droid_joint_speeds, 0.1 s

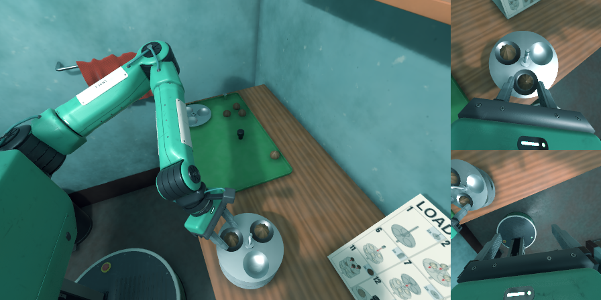R joints 124 51 -96 118 -62 98 -112, 452 -219 302, 0 0 -100, 0 -100 0, 110. L joints 108 32 -107 122 -110 59 64, 536 22 142, 43 -30 -85, -57 -82 0, 50. Torso joints 525. Base. Camera 517 -195 706, 8 66 -74, 99 -16 -4

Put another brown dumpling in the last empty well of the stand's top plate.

[0.00, 0.00, 0.00, -0.01, 0.00, 0.00, -0.01, 0.00, 0.16, 0.36, -0.03, 0.04, 0.18, 0.07, -0.11, 0.53, -0.003, 0.000, 0.000, 0.00]
